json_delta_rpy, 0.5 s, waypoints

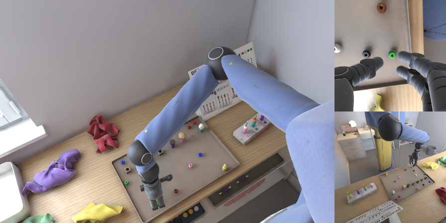R 556 24 76, 0 0 -100, -93 37 0, 24, tips 0 -24 176, 15 23 178, -15 23 178. Base. Camera 133 215 1258, 50 -36 -79, -64 -77 -6

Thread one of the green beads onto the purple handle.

{"arm": {"position": {"x": -0.8, "y": 1.2, "z": -50.4}, "rotation": {"roll": -0.4, "pitch": -1.7, "yaw": 0.0}, "thumb": {"thumb_x": 0.0, "thumb_y": 0.6, "thumb_z": -0.1}, "index": {"index_x": 0.0, "index_y": -0.3, "index_z": 0.0}, "middle": {"middle_x": 0.0, "middle_y": -0.3, "middle_z": -0.1}}}
